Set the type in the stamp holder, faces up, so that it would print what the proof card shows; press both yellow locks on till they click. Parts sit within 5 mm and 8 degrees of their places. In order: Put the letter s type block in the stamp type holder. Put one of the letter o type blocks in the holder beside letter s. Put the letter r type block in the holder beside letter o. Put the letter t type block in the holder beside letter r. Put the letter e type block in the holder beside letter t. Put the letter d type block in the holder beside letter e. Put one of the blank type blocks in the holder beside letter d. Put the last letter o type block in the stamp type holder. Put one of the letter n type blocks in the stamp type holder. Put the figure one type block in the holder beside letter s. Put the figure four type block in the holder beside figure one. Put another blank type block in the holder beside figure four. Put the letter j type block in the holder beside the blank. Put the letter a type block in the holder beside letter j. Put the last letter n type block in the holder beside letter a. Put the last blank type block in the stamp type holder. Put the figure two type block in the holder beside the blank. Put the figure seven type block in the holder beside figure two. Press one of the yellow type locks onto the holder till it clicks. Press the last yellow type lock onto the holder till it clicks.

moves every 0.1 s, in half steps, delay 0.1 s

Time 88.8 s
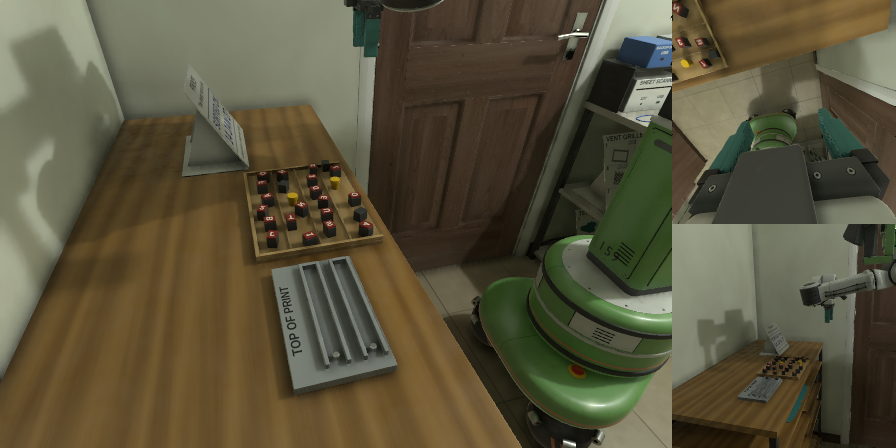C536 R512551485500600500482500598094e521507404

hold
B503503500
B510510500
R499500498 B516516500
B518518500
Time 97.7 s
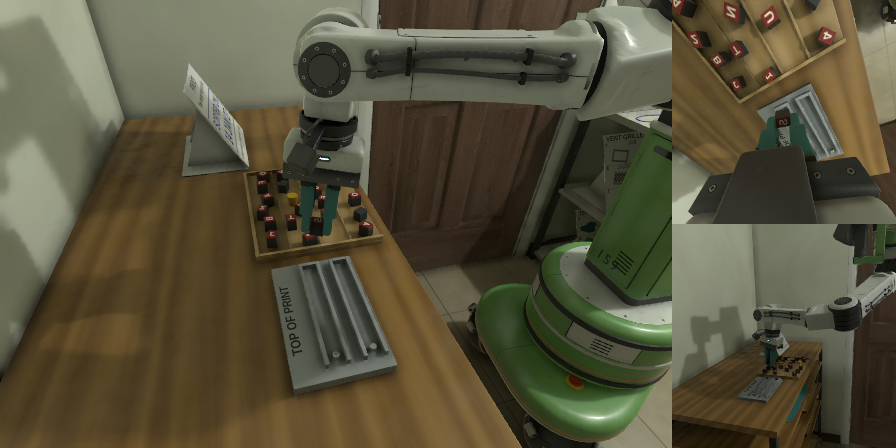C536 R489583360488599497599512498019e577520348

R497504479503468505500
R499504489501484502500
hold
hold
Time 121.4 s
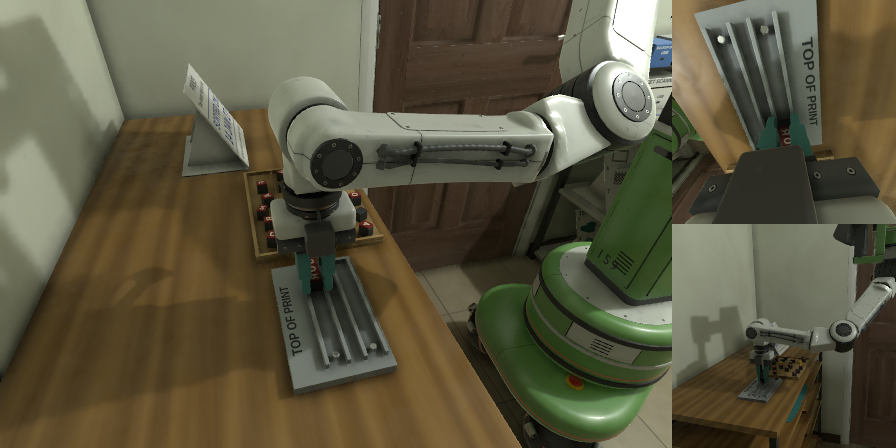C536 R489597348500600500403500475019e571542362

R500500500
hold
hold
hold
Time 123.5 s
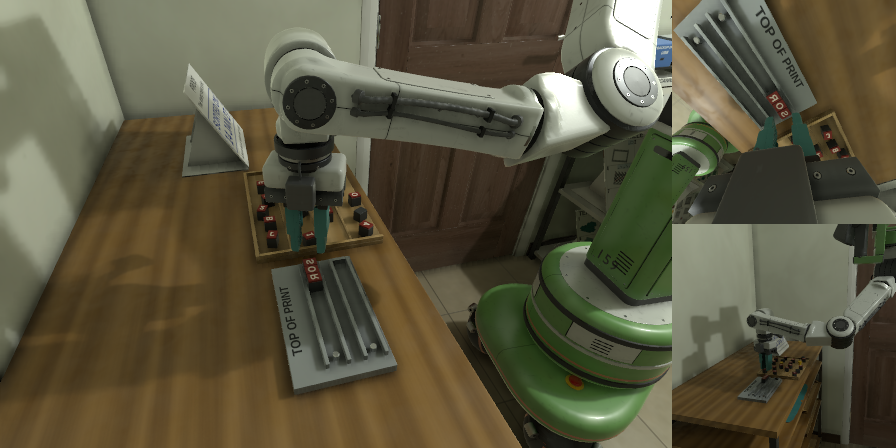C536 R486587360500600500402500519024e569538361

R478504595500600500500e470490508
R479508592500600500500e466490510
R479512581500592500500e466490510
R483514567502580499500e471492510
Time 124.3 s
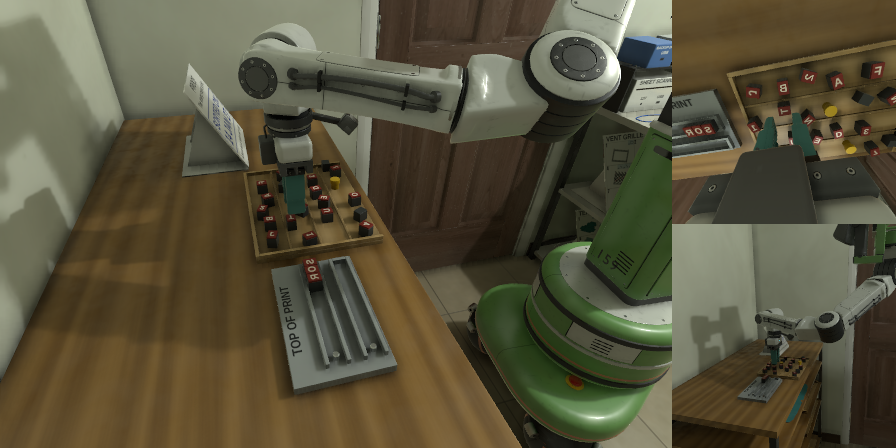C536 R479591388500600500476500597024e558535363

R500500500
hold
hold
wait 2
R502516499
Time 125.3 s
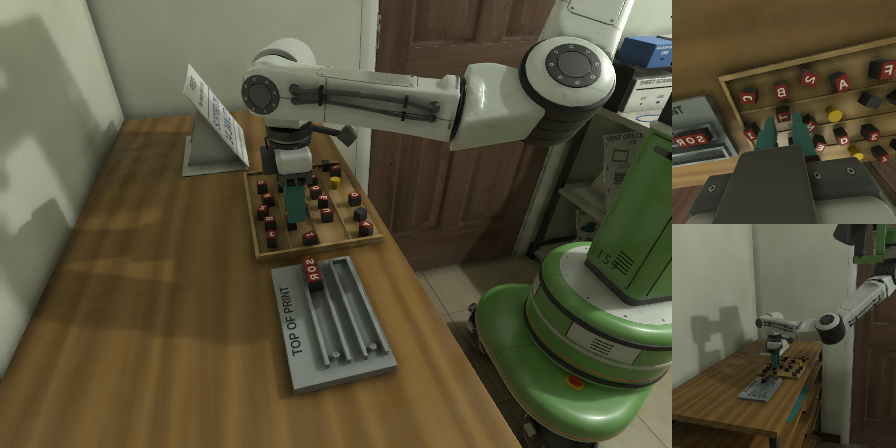C536 R479597388500600500477500597024e558537365

hold
hold
R500500500500500500476
hold
hold
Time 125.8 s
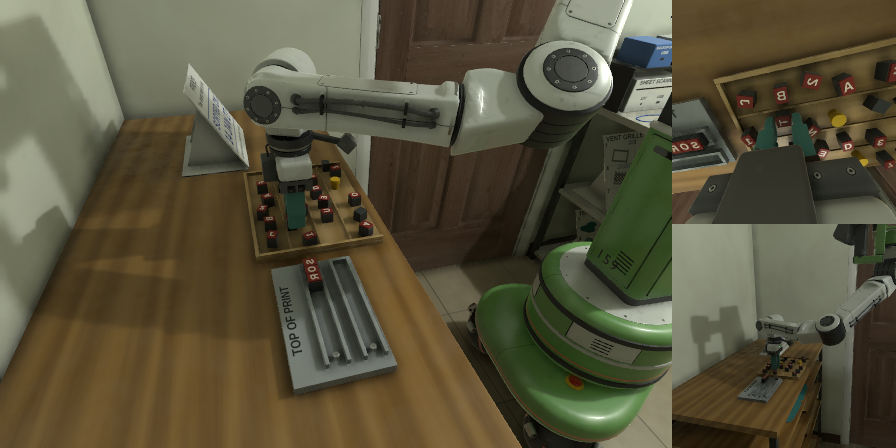C536 R479599388500600500477500597024e558538366

hold
hold
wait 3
R500486500
R500472500
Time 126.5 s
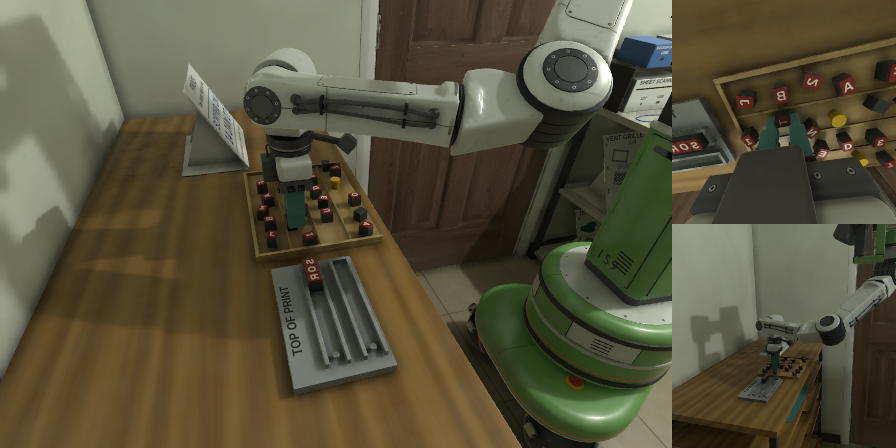C536 R479599388500600500477500597019e558538366

R502462499
R502458499
R500460500
R502468495500502500500
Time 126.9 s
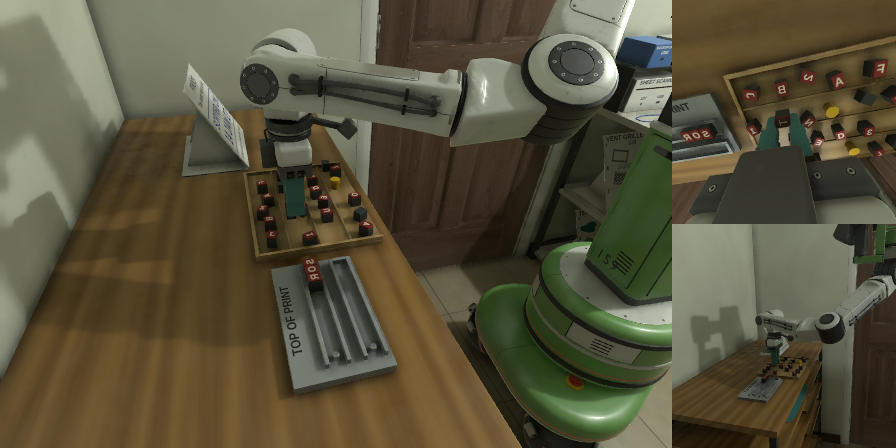C536 R479592388500600500477500597019e558535364

R506476485500512500500
R507482471499526503500e515480478
R512488452498548505500e526476469
R517494433497570506500e539476464
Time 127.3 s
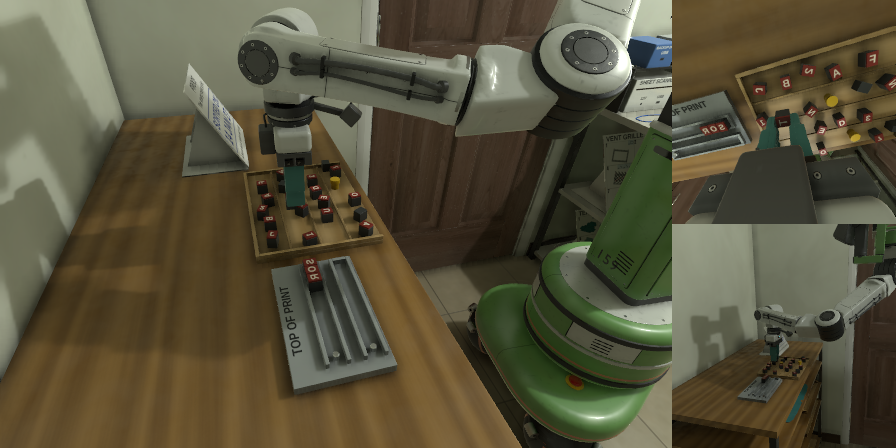C536 R480586385499600500486500599019e559532361

R521498415495586507500e549474461
R524500401493594508500e556472461
R526502396491598508500e558472465
R525506398488598507500e554472469
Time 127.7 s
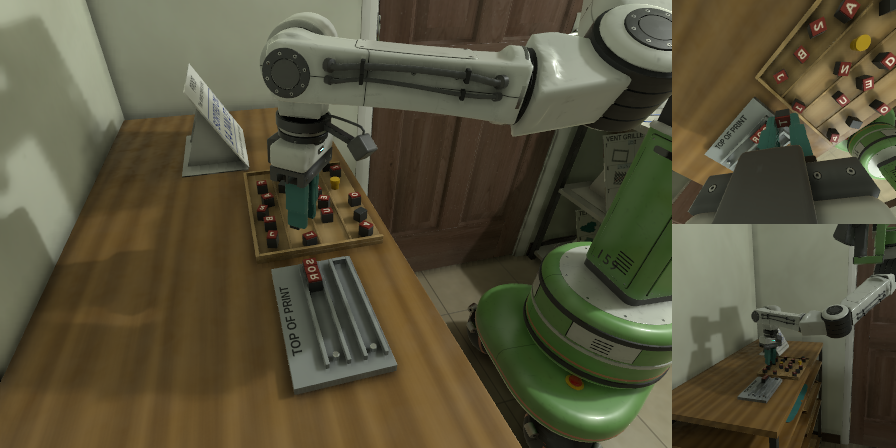C536 R484586367493600499545504589019e570526353

R523510411488590507500
R519512425488580507500
R513514446490560503500
R508510466492538502500
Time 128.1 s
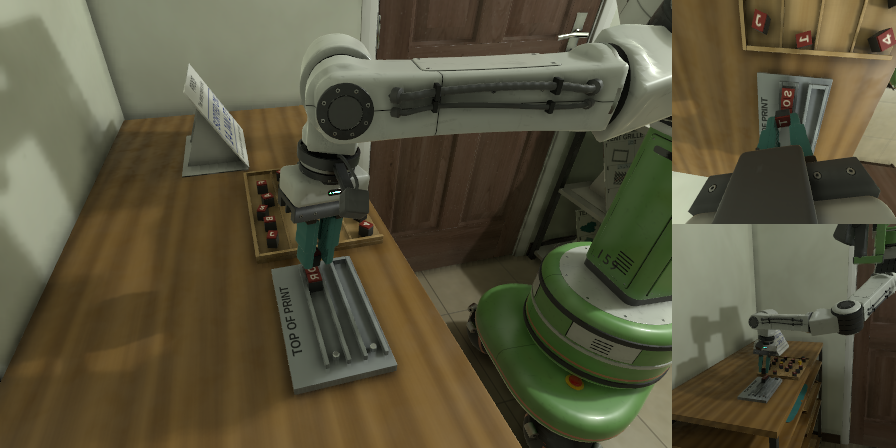C536 R489588348486599497590514542019e580522348

R505506484497518502500
hold
hold
hold
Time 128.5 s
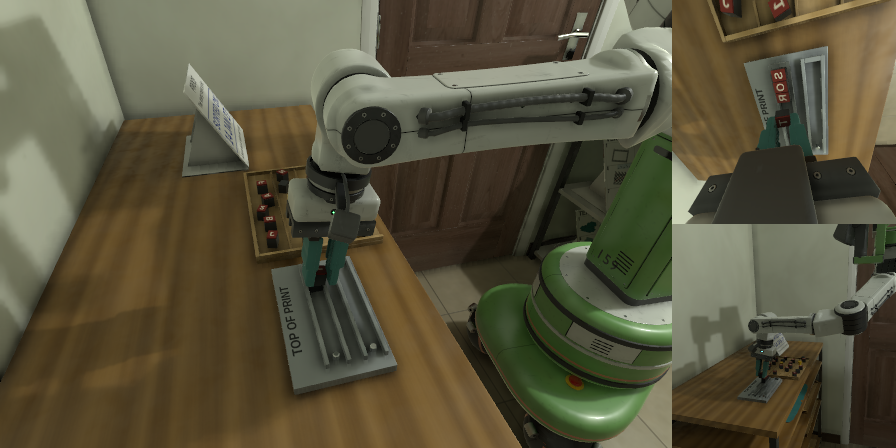C536 R491589343485599496595516525019e582522347

hold
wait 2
R500518500500502500504
R501534502
R499532503
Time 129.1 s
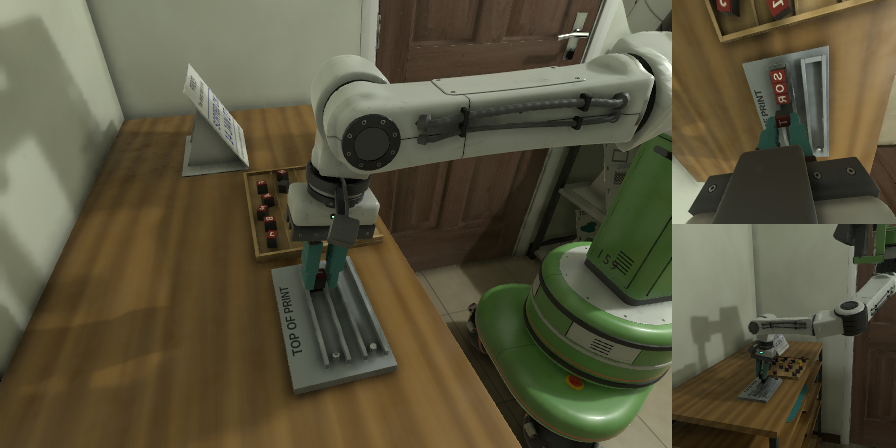C536 R491592343485599496596516525019e582523348

R500516500
R504506500
R508502502
R505500502499500498500
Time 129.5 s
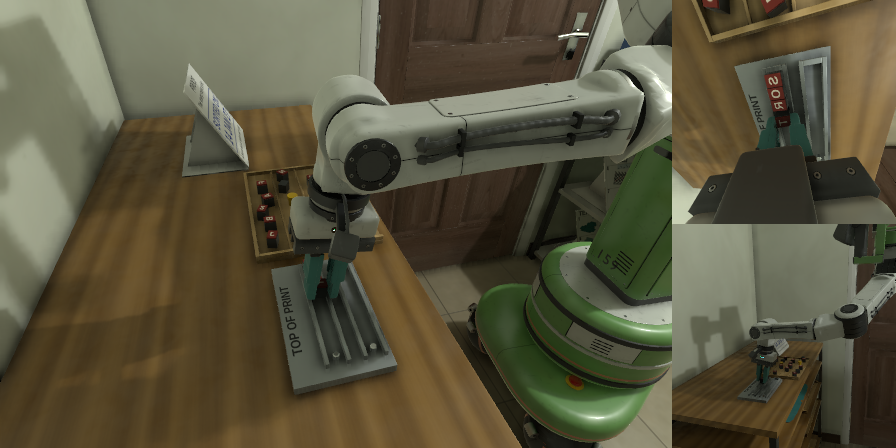C536 R491595343484599496596516524019e582525349

R504502502502500495500
R501506502503500489500
R500508504503500485500
R498508505505500481500
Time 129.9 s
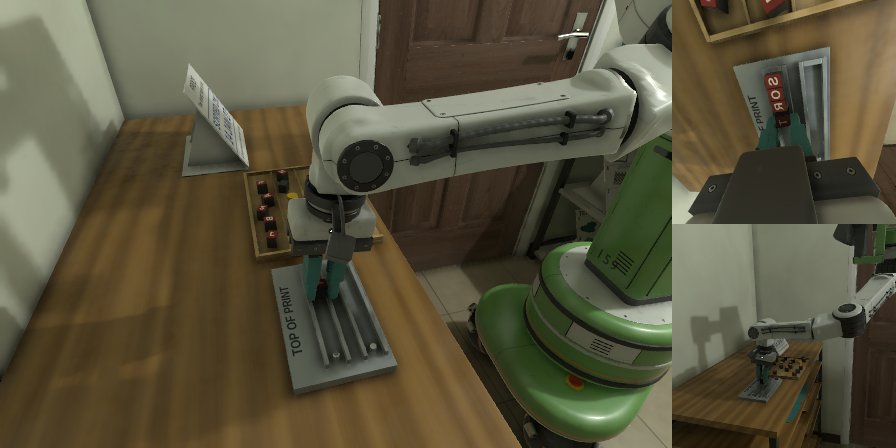C536 R491596344489599497596512525019e580525349

R497508506507500480500
R498504504504500486500
hold
hold
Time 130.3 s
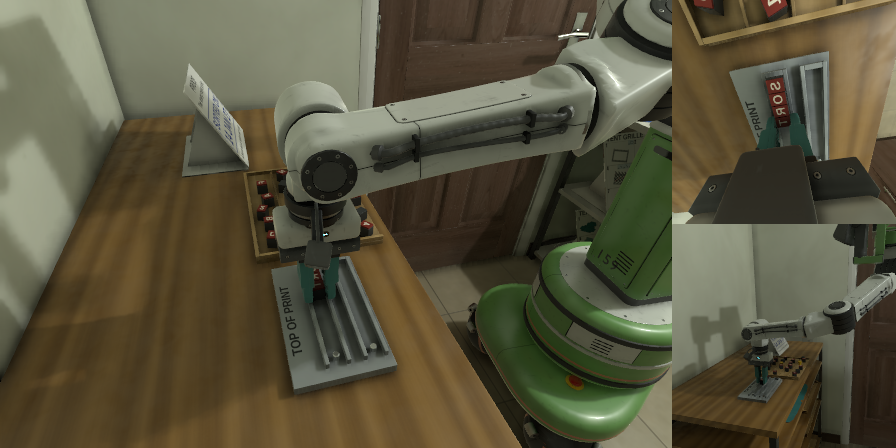C536 R490597344500600500597500525019e571523351

hold
R501500502500500500510
R501500502500500500507
R500500500
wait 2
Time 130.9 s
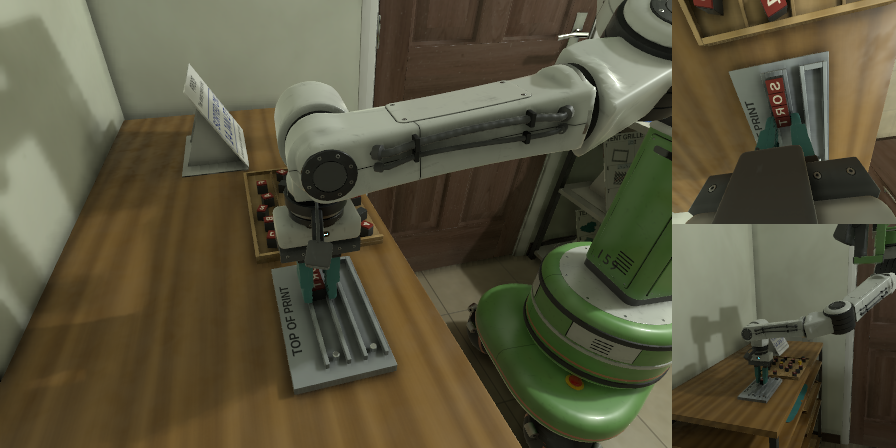C536 R490598344500600500597500525026e571523351

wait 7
R500498500
R500496500
R500492500
R501482502e501486493
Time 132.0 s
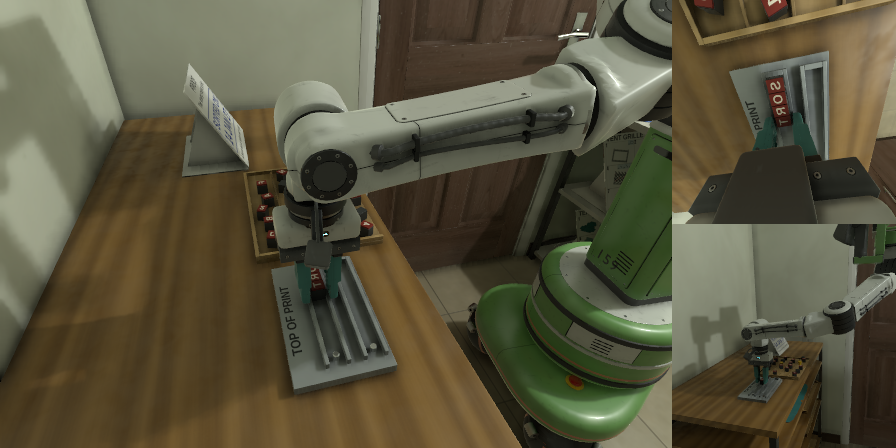C536 R490597344500600500597500525026e571523351

R501474502
R501470502
R500470504
R502474515500504500500
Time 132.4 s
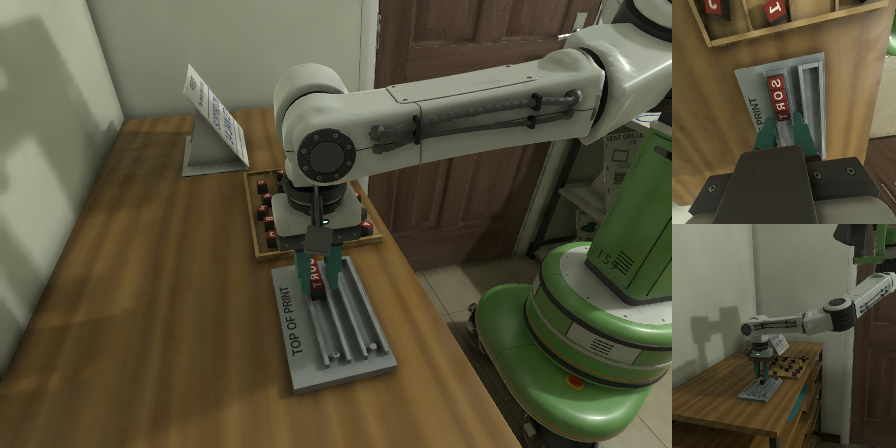C536 R490593345500600500597500525026e572520349

R502480529500508500500
R501484550499512498500
R500488569499516498500
R501494587500520500500e493502504
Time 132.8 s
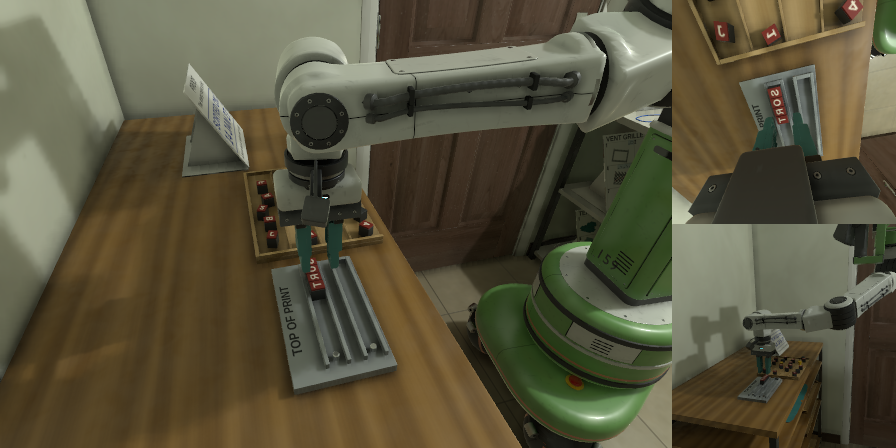C536 R490588351500600500598500520026e572519349

R502498600500524500500e488504507
R501500607502524499500e480506509
R501502607502524499500
R502504605500524500500
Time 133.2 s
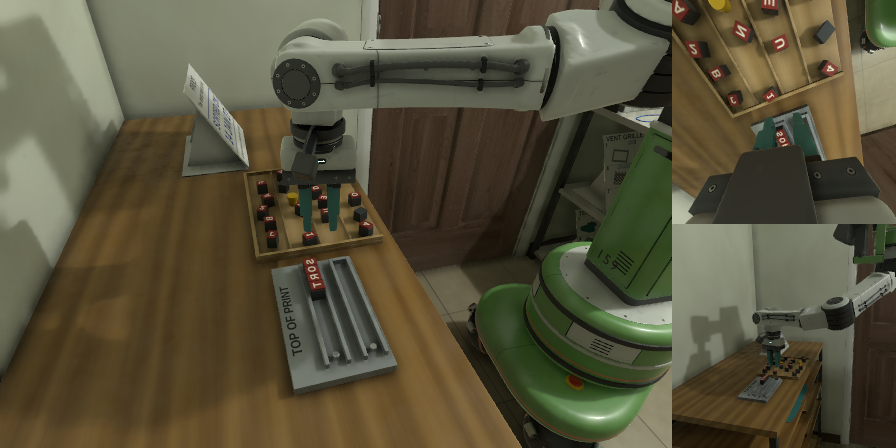C536 R490587372500600500600500504026e569520350

R502508605500524500500
R502512593502522499500
R502514577502520499500
R501514555500514500500
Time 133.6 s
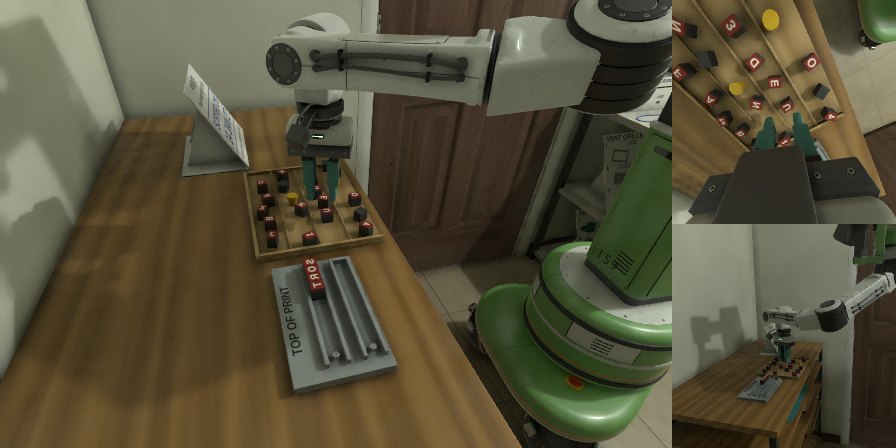C536 R490589393500600500599500486026e563523354

R500512537500508500500e485504511
R500506516e493498504
R500500504
hold
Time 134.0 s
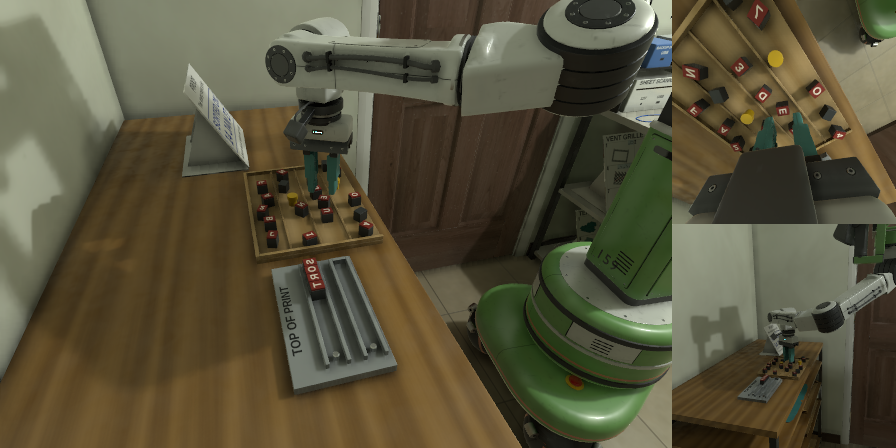C536 R490591402500600500598500479026e559524357

hold
R500500500
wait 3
R500516500
R500532500
R500534500
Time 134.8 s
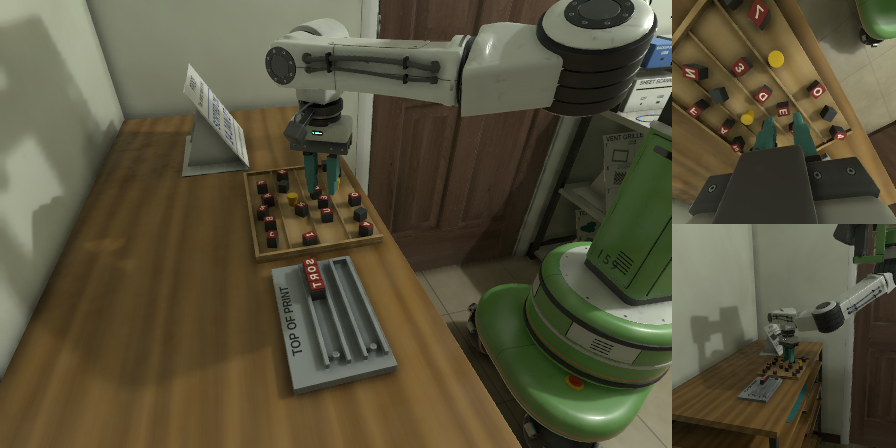C536 R490593402500600500598500479026e559525357

R500528500
R500516500
hold
hold
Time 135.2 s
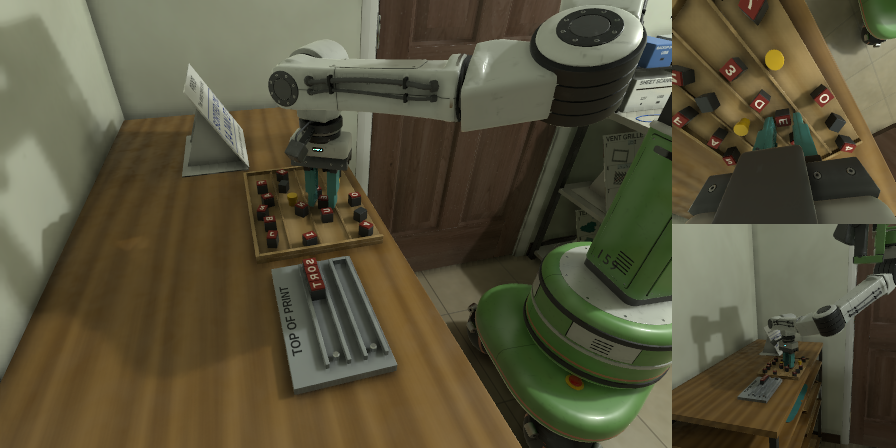C536 R490599402501600500598499479026e559528358

R500500500501500502474
hold
hold
hold
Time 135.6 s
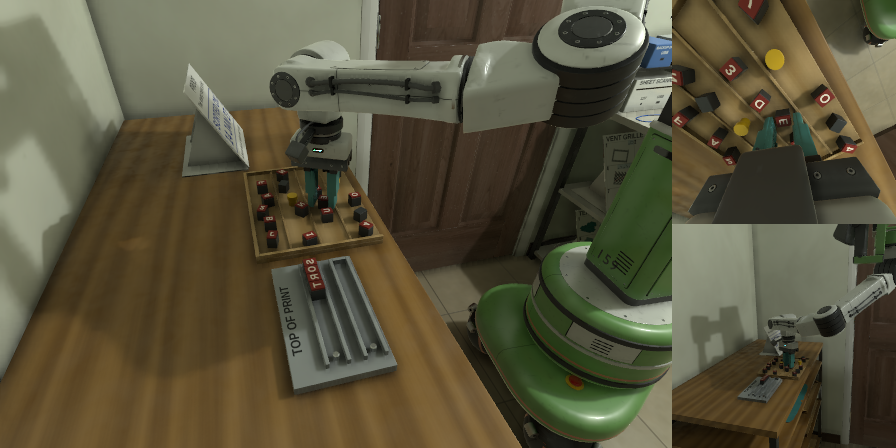C536 R490599402500600501598500479026e560528358

hold
hold
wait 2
R500486500
R500472500
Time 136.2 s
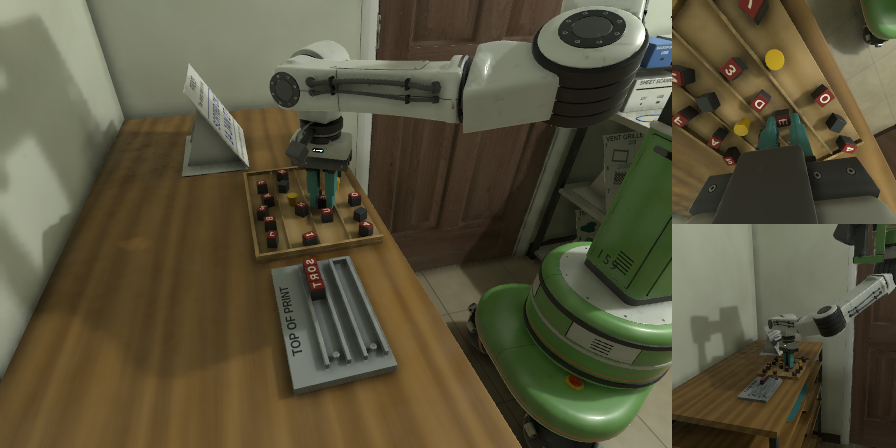C536 R490599402500600500598500479019e560528358

R500462500
R502458499
R502462499
R500468496
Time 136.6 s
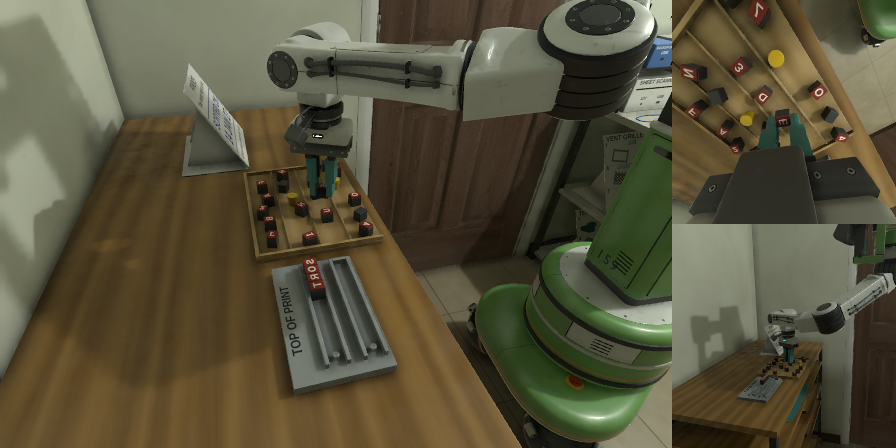C536 R490592402500600500598500479019e560525357

R500474484500498500500
R500482468498494501500
R501490444498488504500e528486480
R501494426498482505500e539488476
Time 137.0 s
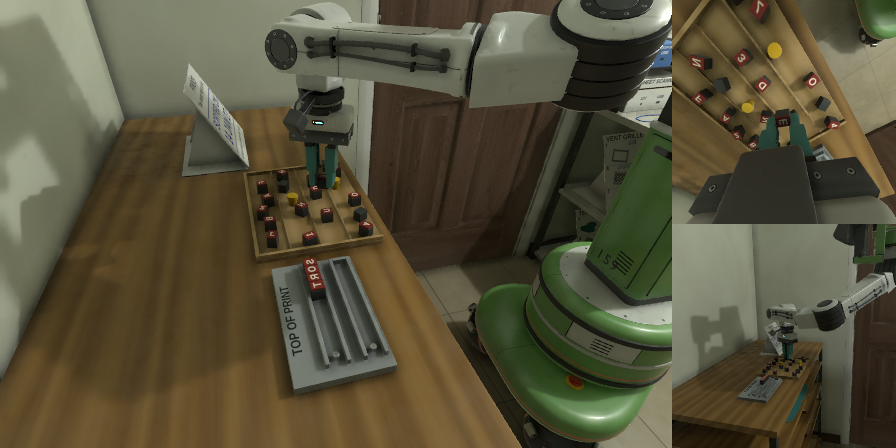C536 R490586398499600500598501481019e561522355

R501496405499478507500e551494476
R501500392499478507500e554498478
R499500385499478510500e553494479
R501500384499476510500
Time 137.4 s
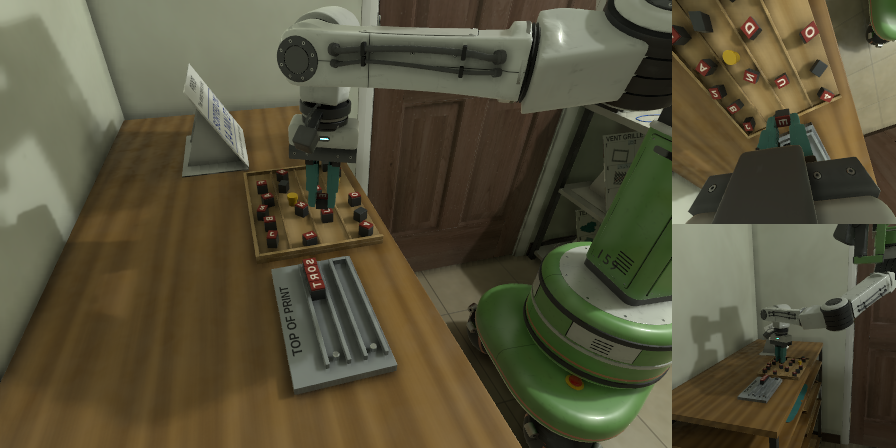C536 R491585379495600499600505496019e571521350

R501502384499476507500
R501506389499476507500
R501510401500478509500
R502514418500482509500
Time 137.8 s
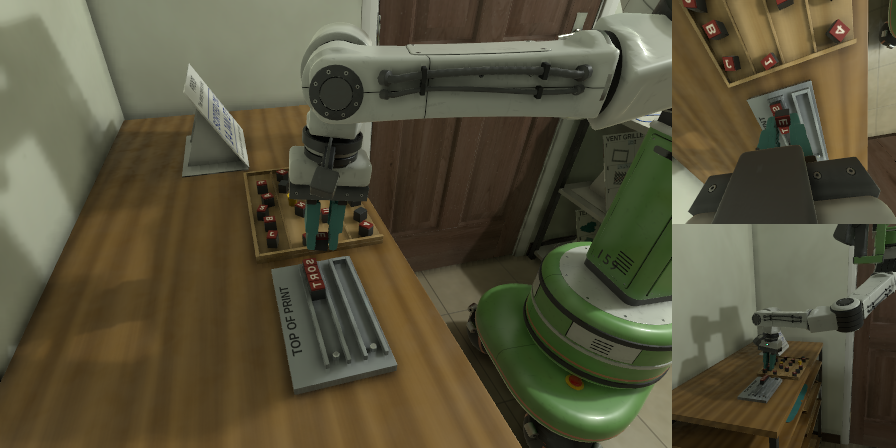C536 R491586354489599497598511513019e579520347

R500514440498486505500
R499510462499490503500e502498499
R501504481
hold
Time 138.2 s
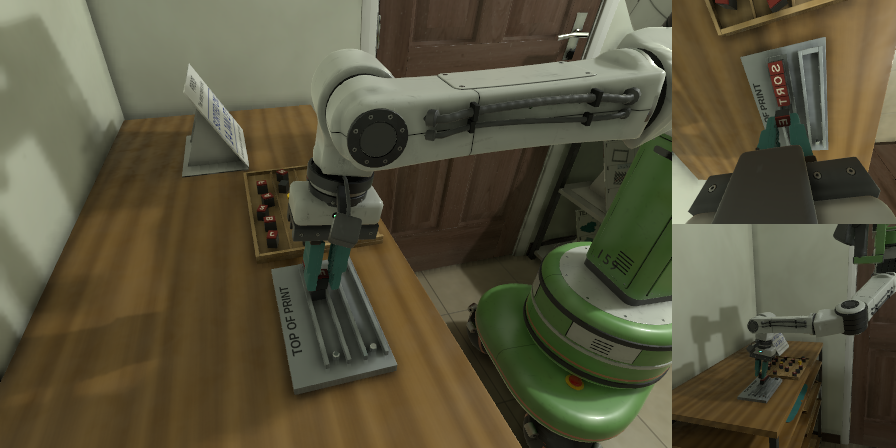C536 R491589340485599496596515524019e582522347

R500500500
hold
hold
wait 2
R501518502500500500504
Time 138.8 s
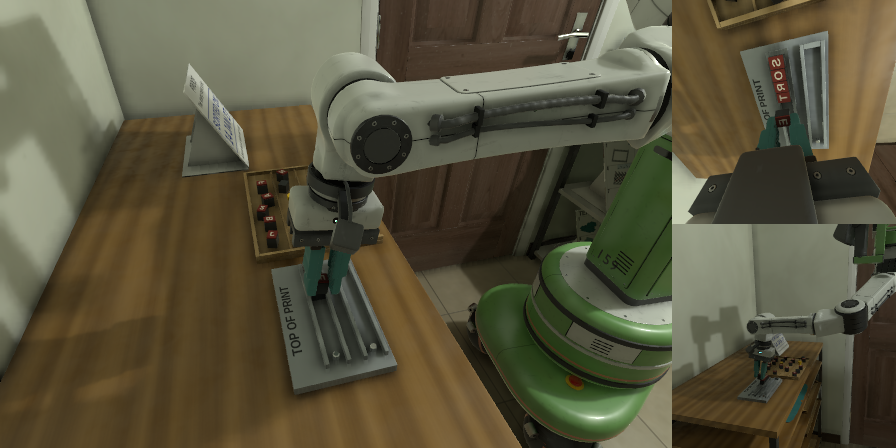C536 R491589339485599496596515525019e582522347

R501534502
R501532502
R501516502
R504506502
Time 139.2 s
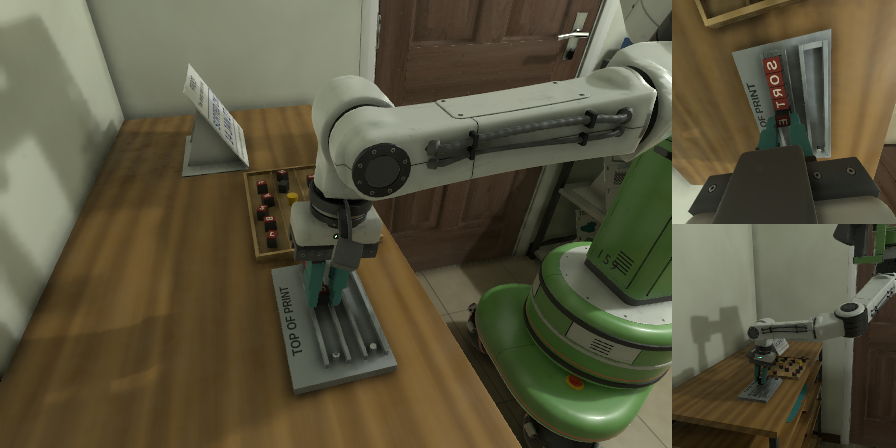C536 R492595339485599496596515525019e582524348

R505502502
R505500502
R504502500501500497500
R503504501502500492500
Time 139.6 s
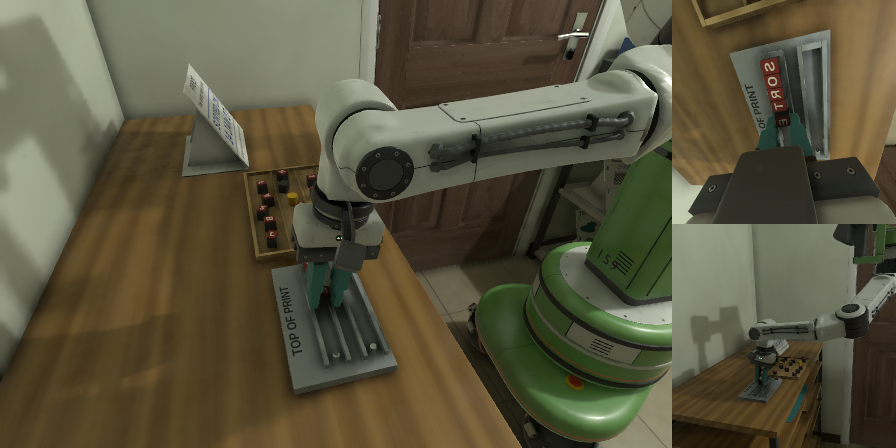C536 R492596340484599496596516525019e583525349

R501508502503500485500
R498510505504500479500
R497508506506500478500
R498504505504500486500
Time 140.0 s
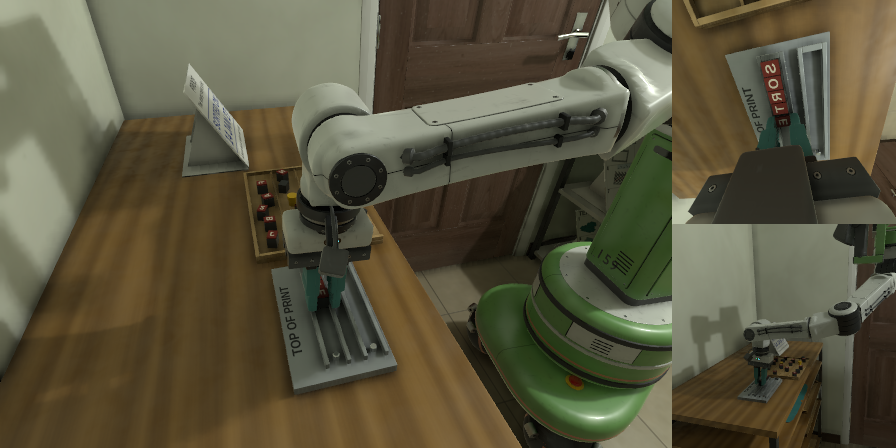C536 R491597340496600499597505525019e576524349

hold
hold
R500500500500500500510
R500500500502500499507
hold
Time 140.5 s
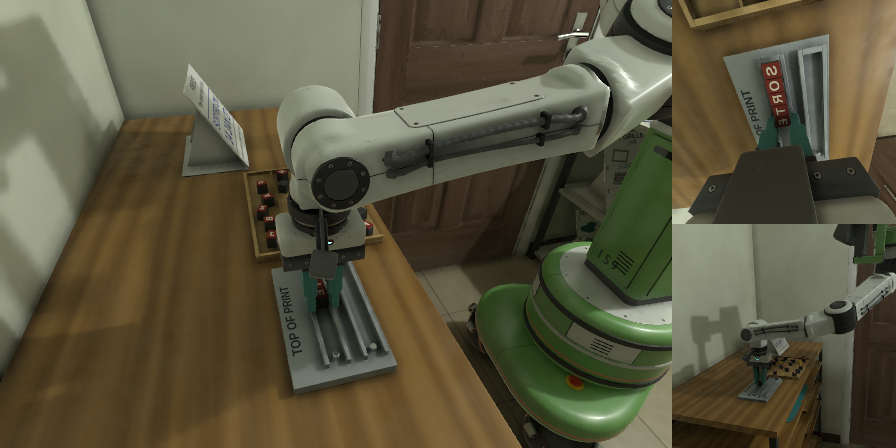C536 R491597340499600500597501525019e572523350

hold
hold
hold
hold
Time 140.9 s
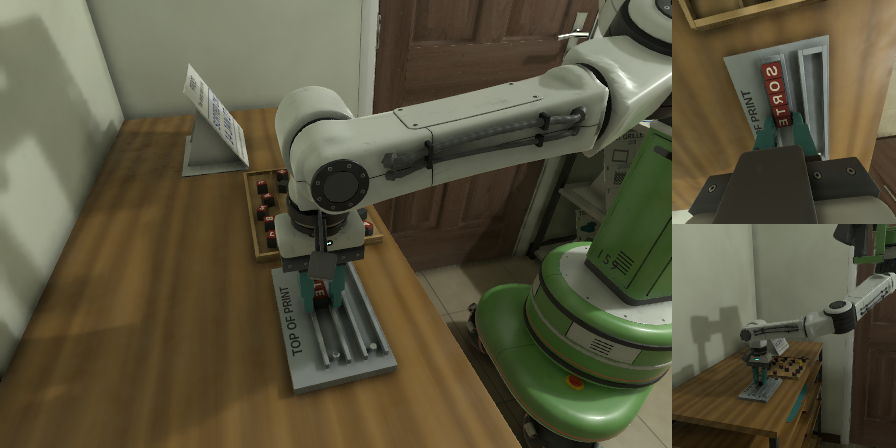C536 R491597341500600501597500525026e572523350

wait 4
R500496500
R500490500
R500482500
R501474502
R502468503
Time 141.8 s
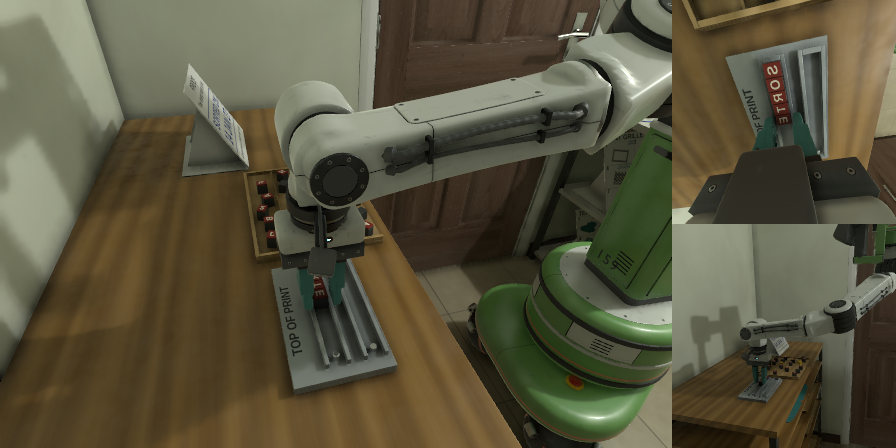C536 R491596340500600501597500525026e572522350

R501468506
R498474517e501484493
R498480533499498498500
R498486557499496498500
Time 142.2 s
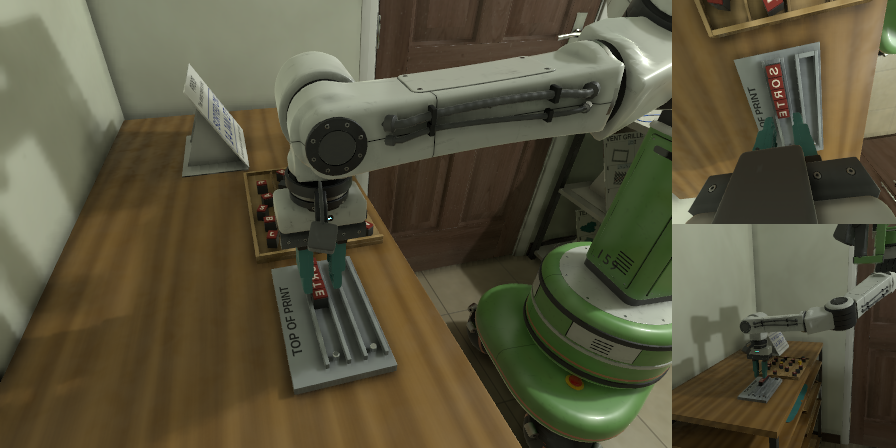C536 R491589342500600500597500525026e573519348

R495490576500494500500
R494496595500494500500
R493498610500494500500e481510511
R493500614500494500500
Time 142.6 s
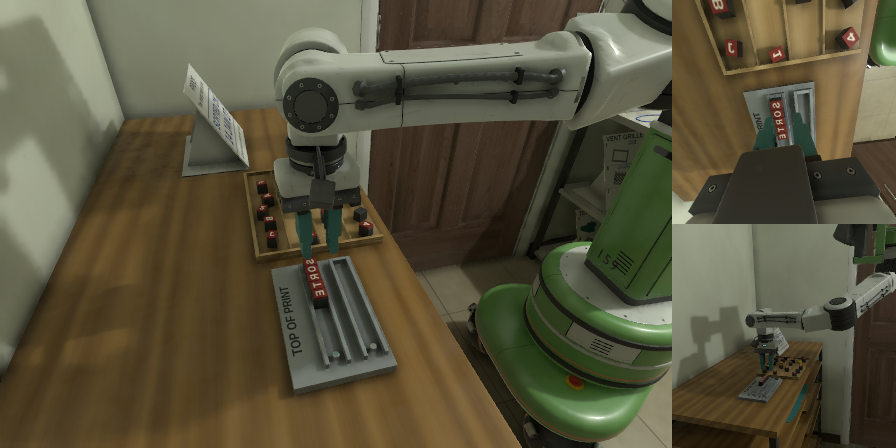C536 R490587358500600500596500529026e572520349

R493500614500492500500
R493500614502492499500
R493500614502492499500
R493504614500492500500e455516530
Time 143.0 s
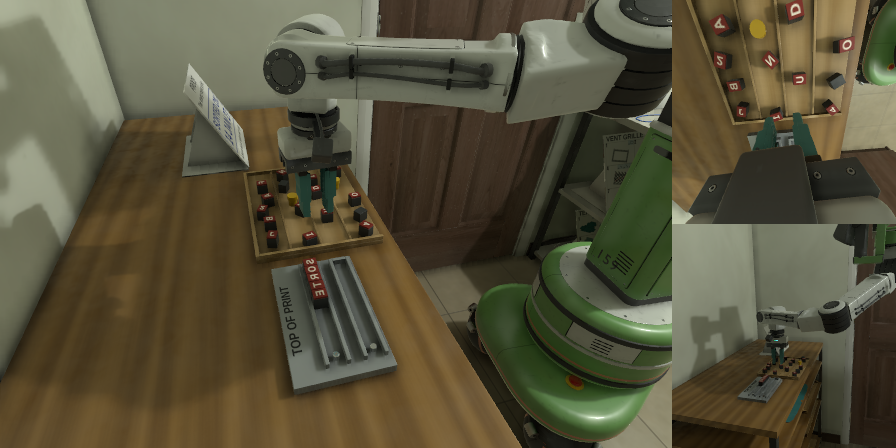C536 R488587382500600500594500534026e565524353

R491510611500494500500e453516534
R493514598500494500500e455516535
R497514580500494500500
R498512557
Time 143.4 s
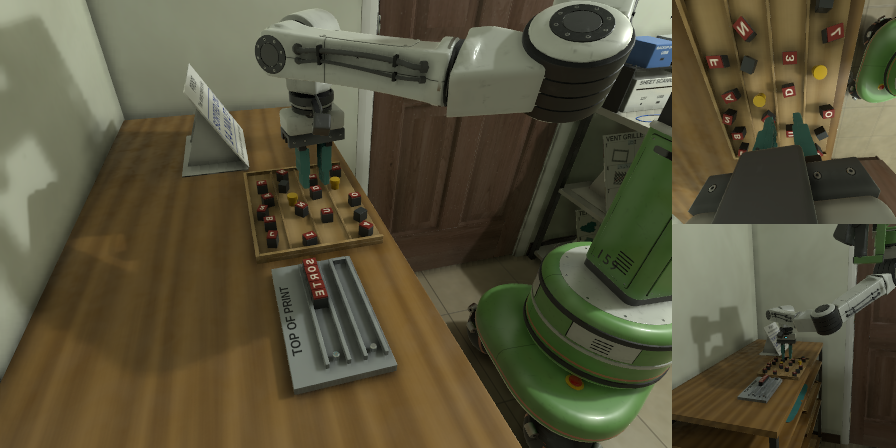C536 R486589406500600500592500539026e555528360

R497510536502498499500
R498506517
hold
hold
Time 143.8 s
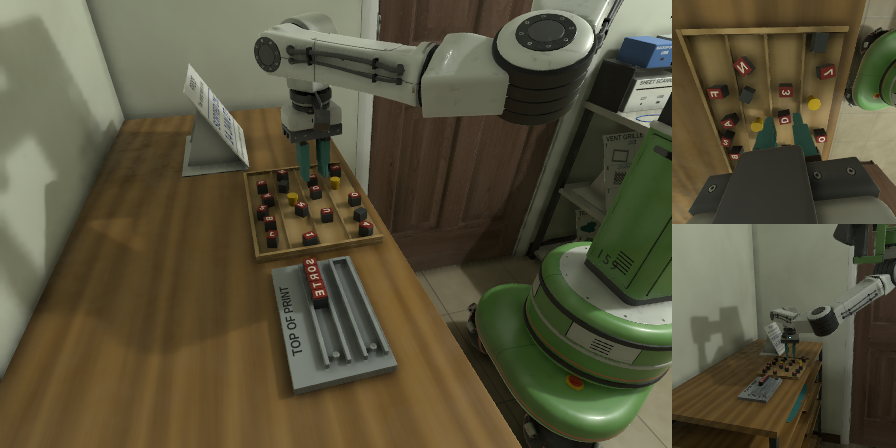C536 R486592414501600500591500541026e551530364

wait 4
R502516499500498500500
R501530497
R499534498
R500528500499500503500
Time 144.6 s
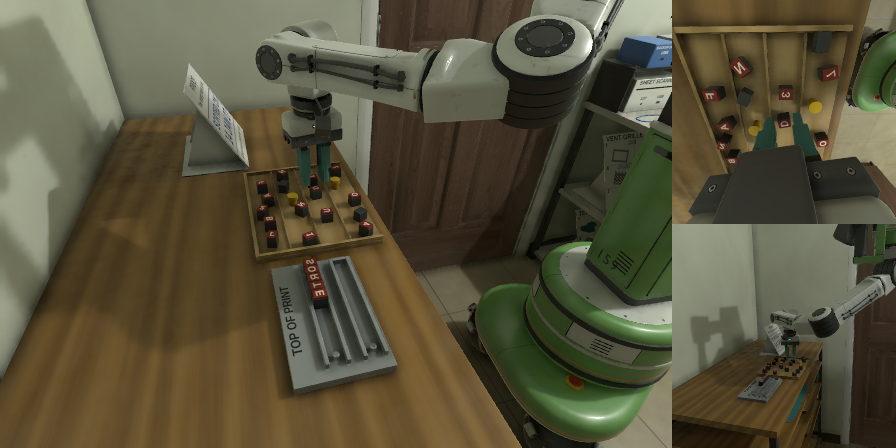C536 R486595414501600500591499542026e552532365

R501516502
hold
hold
R500500500500500500474
hold
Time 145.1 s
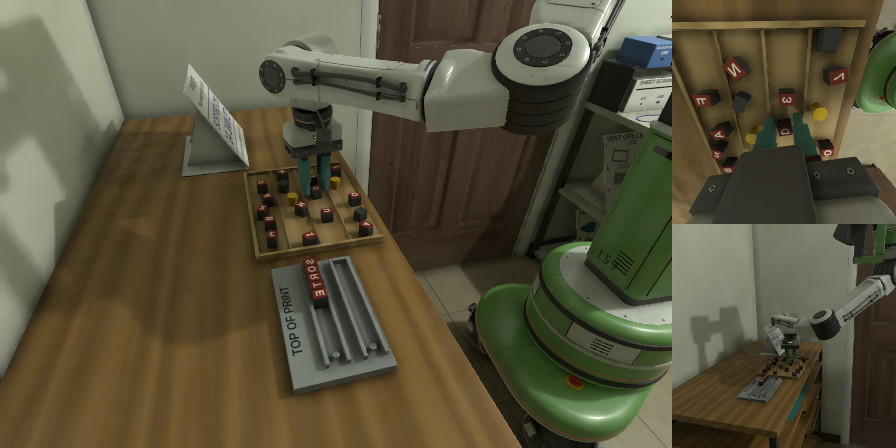C536 R486599414500600500591500542026e553533366

hold
R500500500
hold
hold
hold
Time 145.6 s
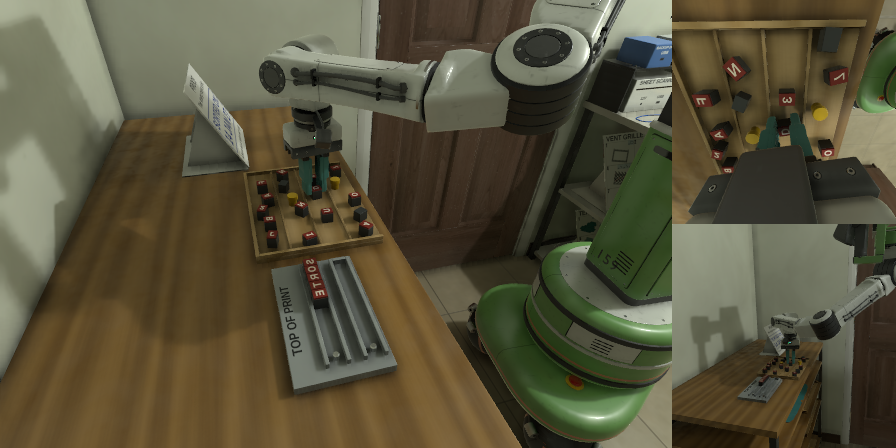C536 R486599414500600500591500542019e553533366

hold
R500486500
R500472500
R500462500
R500458500
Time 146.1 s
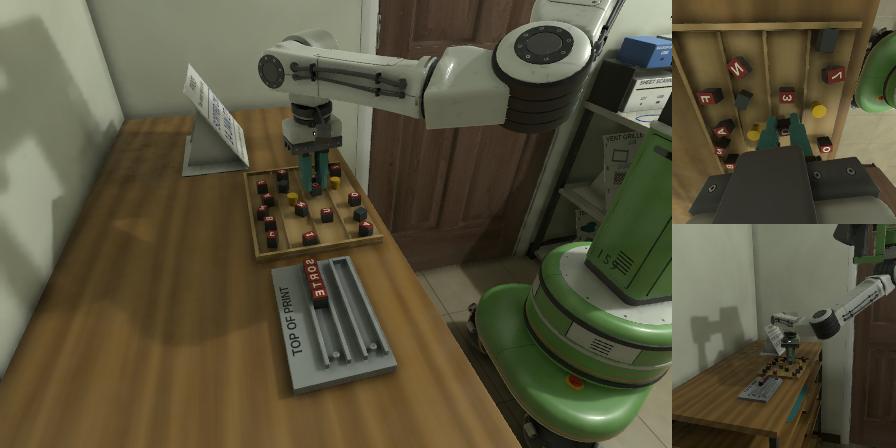C536 R486596414499600500591501542019e552532365

R502460499
R502468496500498500500
R501474486500488500500e503486489
R501480474500474500500e511490487
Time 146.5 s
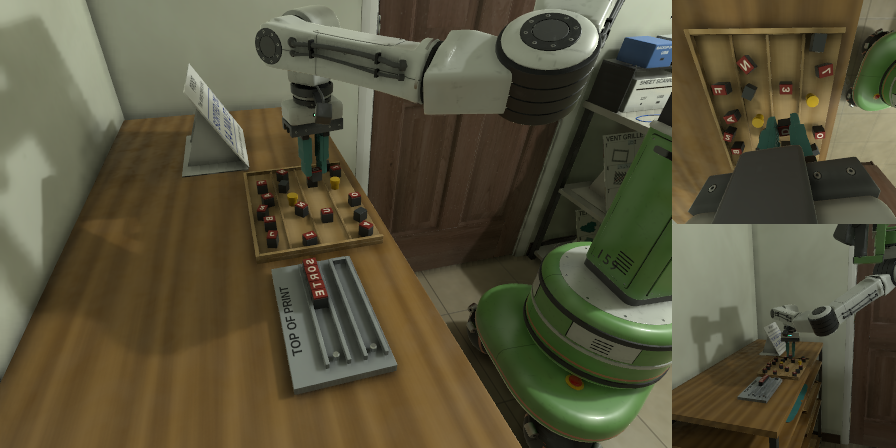C536 R486588414499600500591501542019e552529364

R504488459501452502500e526504485
R505496444500432504500e539516485
R504498426500416504500e548520484
R506498414500408504500e554522486
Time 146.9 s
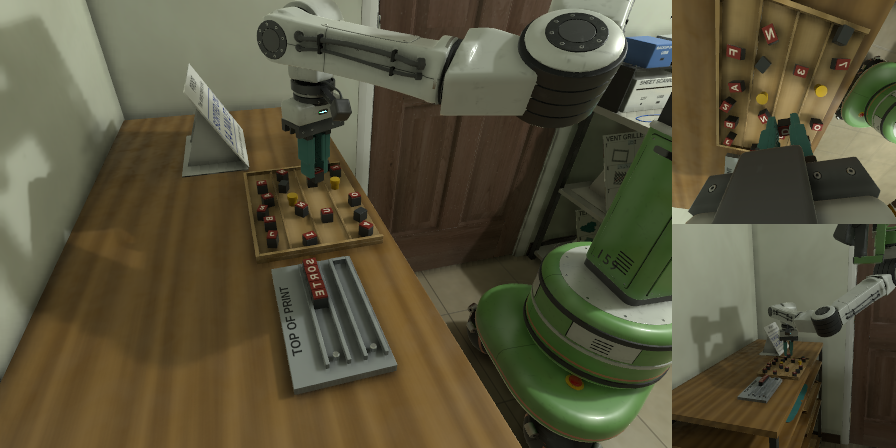C536 R487586405498600500571502570019e557530360

R508500408503404505500e555524487
R506500409503404505500e551522492
R506500409503404505500e545522495
R507500411504404507500e543522499
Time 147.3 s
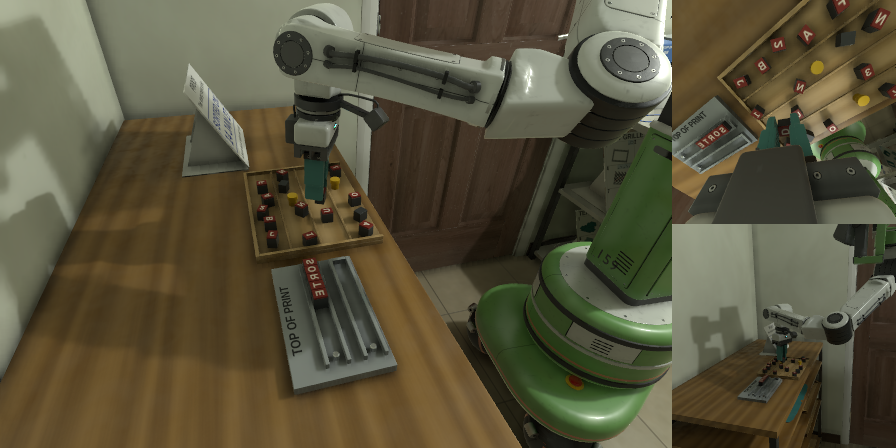C536 R488585386495600499509501600019e569535358

R507500411504406507500e538522502
R506498409506406506500e531518503
R506500409508404507500e525516504
R506500409509404508500e522516506
